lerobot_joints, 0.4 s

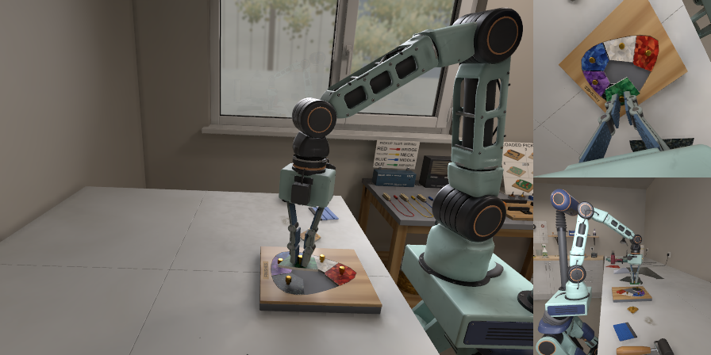R joints -15 5 -4 116 1 58 -56, 407 76 93, 1 1 -100, -92 39 0, 11. Torso joints 295. Base. Camera 502 670 450, -3 -95 -31, -100 1 4
{"j1.pos": -14.5, "j2.pos": 5.0, "j3.pos": -3.7, "j4.pos": 116.3, "j5.pos": 1.0, "j6.pos": 58.2, "j7.pos": -56.4, "grip.pos": 8, "t1.pos": 295.2, "forward.pos": 0.0, "left.pos": 0.0, "turn_left.pos": 0.0}

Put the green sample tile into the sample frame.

{"j1.pos": -14.8, "j2.pos": 0.5, "j3.pos": -1.3, "j4.pos": 124.5, "j5.pos": 0.6, "j6.pos": 54.9, "j7.pos": -83.9, "grip.pos": 0, "t1.pos": 295.2, "forward.pos": -0.2, "left.pos": -0.1, "turn_left.pos": 0.0}
